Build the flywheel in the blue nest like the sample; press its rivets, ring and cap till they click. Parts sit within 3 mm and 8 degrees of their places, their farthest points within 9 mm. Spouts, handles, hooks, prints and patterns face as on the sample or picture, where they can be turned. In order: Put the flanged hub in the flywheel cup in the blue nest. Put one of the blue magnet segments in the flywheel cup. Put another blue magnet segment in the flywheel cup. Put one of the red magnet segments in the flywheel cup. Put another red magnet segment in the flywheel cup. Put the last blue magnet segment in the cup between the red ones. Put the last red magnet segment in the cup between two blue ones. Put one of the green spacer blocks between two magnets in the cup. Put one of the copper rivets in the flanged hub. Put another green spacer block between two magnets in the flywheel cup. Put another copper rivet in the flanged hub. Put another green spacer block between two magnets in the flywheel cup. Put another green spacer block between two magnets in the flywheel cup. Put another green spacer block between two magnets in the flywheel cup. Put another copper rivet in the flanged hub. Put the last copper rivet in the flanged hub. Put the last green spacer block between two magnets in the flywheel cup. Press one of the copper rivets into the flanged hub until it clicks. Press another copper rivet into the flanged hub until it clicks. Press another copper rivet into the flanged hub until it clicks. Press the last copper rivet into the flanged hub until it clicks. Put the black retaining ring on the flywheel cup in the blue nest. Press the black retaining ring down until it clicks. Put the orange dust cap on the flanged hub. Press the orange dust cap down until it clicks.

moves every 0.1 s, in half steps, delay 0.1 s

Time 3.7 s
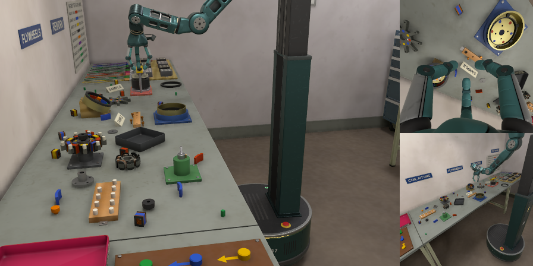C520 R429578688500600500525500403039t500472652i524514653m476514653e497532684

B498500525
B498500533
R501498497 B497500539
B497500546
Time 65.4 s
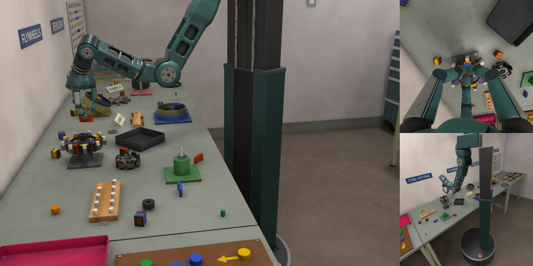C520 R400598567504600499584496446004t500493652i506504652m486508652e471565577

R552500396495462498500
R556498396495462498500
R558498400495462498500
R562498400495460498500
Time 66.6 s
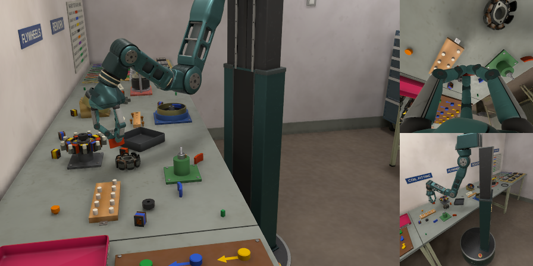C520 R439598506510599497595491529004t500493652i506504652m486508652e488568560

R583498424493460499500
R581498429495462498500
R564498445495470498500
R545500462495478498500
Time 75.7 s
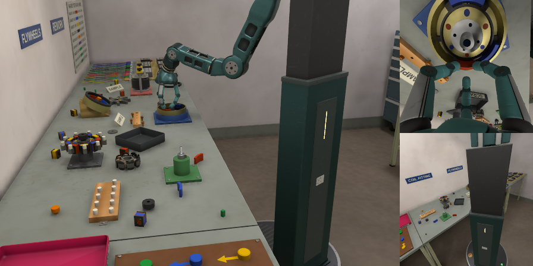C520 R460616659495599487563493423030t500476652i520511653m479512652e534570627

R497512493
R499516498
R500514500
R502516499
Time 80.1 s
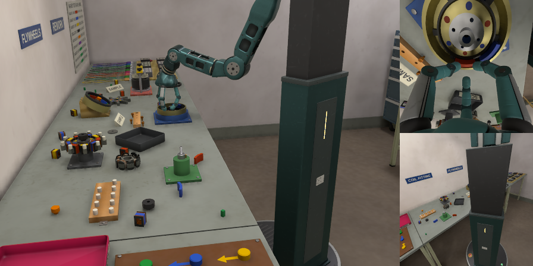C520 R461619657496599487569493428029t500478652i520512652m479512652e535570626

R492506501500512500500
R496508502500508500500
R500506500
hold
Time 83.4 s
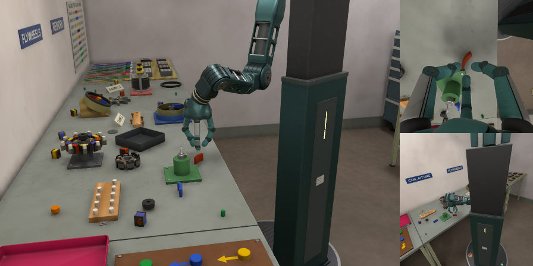C520 R497620547500600500583500445024t500480653i517510652m482510653e550572590

R498500501500500500500
hold
R500500500
hold
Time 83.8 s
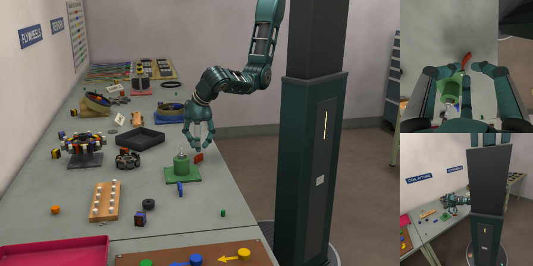C520 R497621547500600500583500445024t500480653i517510652m482510653e550572590

hold
hold
R500516500
R502532499500498500500
R503536501
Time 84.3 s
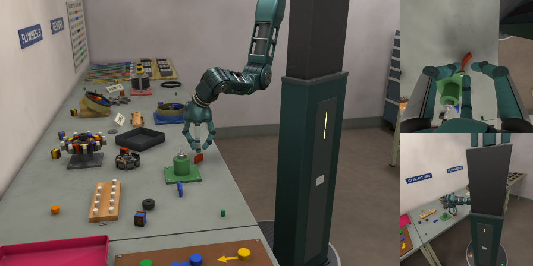C520 R497623547500600500583500445024t500480653i517510652m482510653e550573590

R503530501
R500522500
R500514500
hold
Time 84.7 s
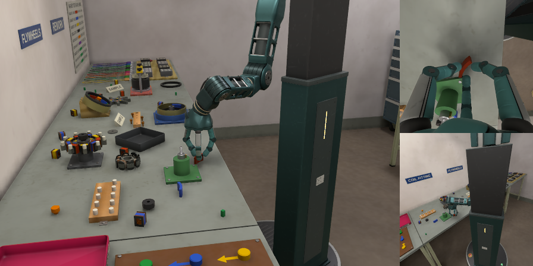C520 R498629547500600500584500446024t500480653i517510652m482510653e551573591

R500502500
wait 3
Rt500505500i496498500m505497500
hold
Rt500505500i496498500m505497500
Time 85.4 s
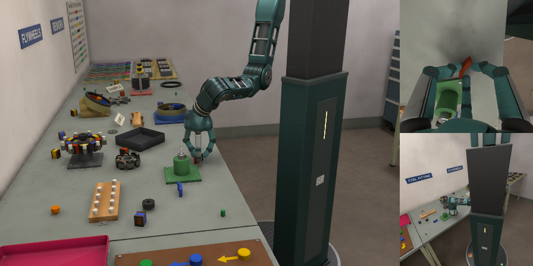C520 R498629547500600500584500446022t500481653i517510652m483510653e551573591

Rt500501500i496498500m505497500
Ri496497500m506497499
Rt500500499i495497500m506497499
Ri495497499m506497499
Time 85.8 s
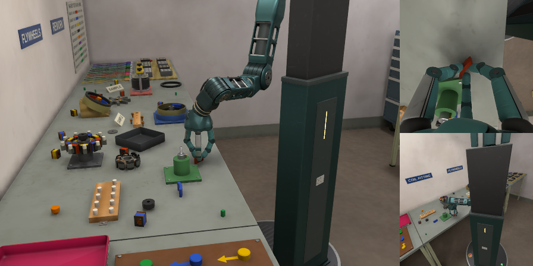C520 R498629547500600500584500446013t500483653i513507653m489506653e551573591

Ri495497499m505497499
Ri495497500
Rm503498500
Rt500503499i498499498m503498498
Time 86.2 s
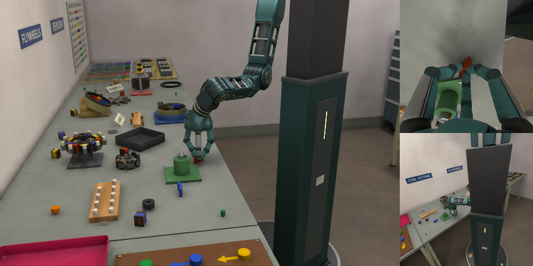C520 R498629547500600500584500446007t500482653i508505653m493504653e551573591

Rt500506497i494497495m507496495
Rt500509496i490494493m511494493
Rt500510496i489494493m511493493
Rt500509496
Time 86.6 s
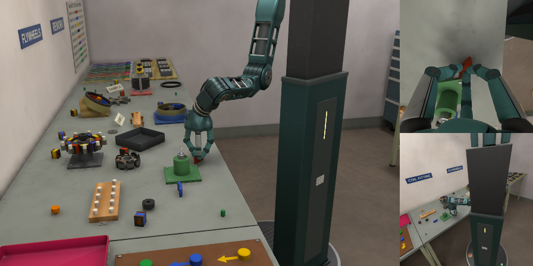C520 R498629547500600500584500446004t500483652i507504652m494503652e551573591

hold
hold
R499476503
R493450505
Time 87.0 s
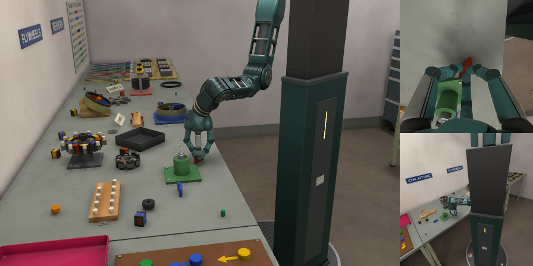C520 R498629547500600500584500446004t500484652i507504652m494503652e551573591

R480422515501502502500
R465412530
R445434554503504501500
R427468574503508501500
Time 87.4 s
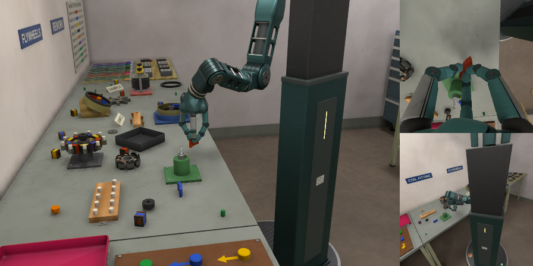C520 R493613551499600500583501445004t500484652i507504652m494503652e549572591

R421490585503508503500
R423498591503508503500
R429500595503508503500
R435500597503508503500
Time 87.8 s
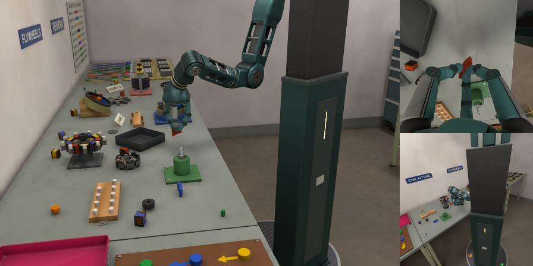C520 R477611569498600502580503440004t500484652i507504652m494503652e543572595

R441500601503506503500
R446500603504506505500
R452498607502508506500
R457500609502508504500
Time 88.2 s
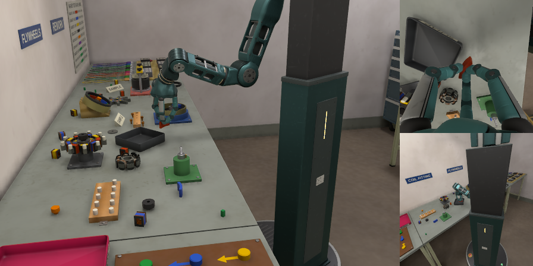C520 R464611590497600504577505436004t500484652i507504652m494503652e539572601

R462500611503508503500
R467498612503508503500
R472498614503508503500
R477498614503506503500
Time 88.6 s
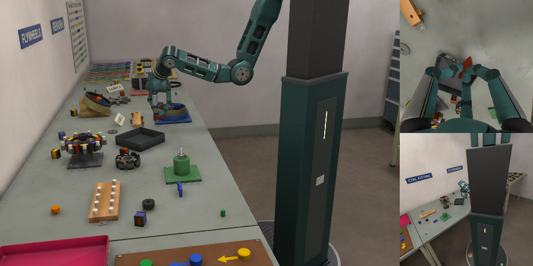C520 R457611614495600505573507432004t500484652i507504652m494503652e536571607

R482498616504506505500
R489498618502506506500
R495500617503508503500
R500500617503508503500
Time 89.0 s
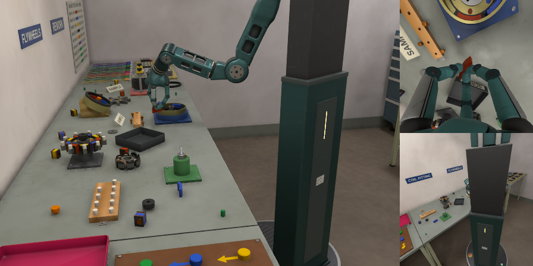C520 R454611638493600507569510429004t500484652i507504652m494503652e534571615

R504500618503506503500
R510498617503506503500
R517500617503506503500
R521500611502506504500
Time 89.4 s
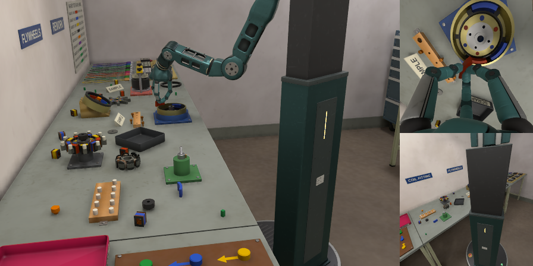C520 R455611662492599509566512426004t500484652i507504652m494503652e532570623

R520504589502506504500
R515506561
R508506529
R502502510
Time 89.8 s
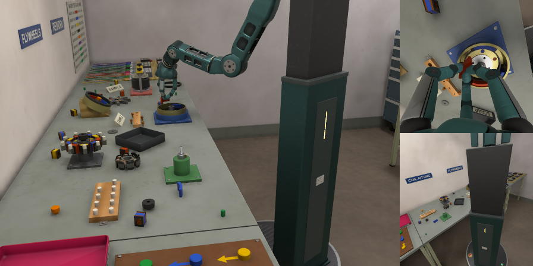C520 R458612679491599510563514424004t500484652i507504652m494503652e533569630

hold
hold
hold
R500508500502502499500
R500516500
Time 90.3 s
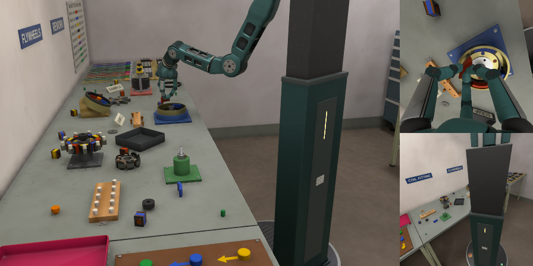C520 R458612680491599510563514424004t500484652i507504652m494503652e533568630

R500522500502502499500
R498524501
R499522503
R497516503
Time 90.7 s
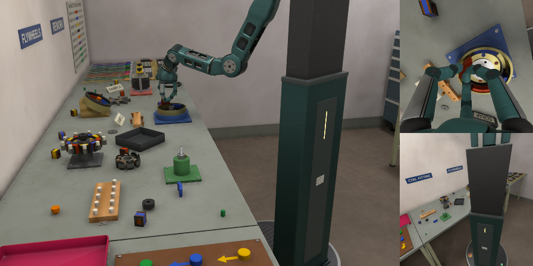C520 R458616680491599512562514423004t500484652i507504652m494503652e533569630

R497512503
R497508503
R498504501
hold
